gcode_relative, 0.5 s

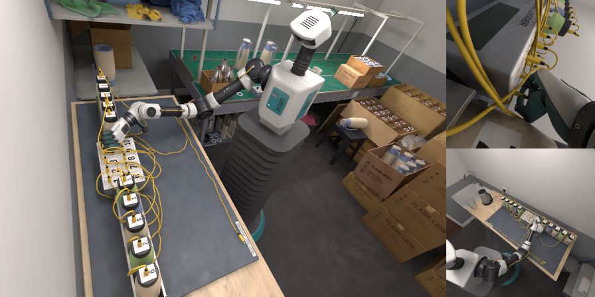R 699 -418 117, 81 -43 -40, 47 88 0, 0, tips 18 39 106, 18 58 108, 7 45 64, -10 42 57, -22 41 52. Base. Camera 952 340 870, -62 -39 -68, -67 71 21

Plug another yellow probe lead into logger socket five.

G91 G1 X-0.4 Y0.1 Z11.2 A0.0 B0.0 C0.0 S10.2
M100 (thumb) -2.0 -20.5 8.7
M100 (index) -3.7 18.3 7.6
M100 (middle) 0.0 -1.6 5.4
M100 (ring) 0.2 -1.2 6.5
M100 (little) -0.2 -0.8 5.6
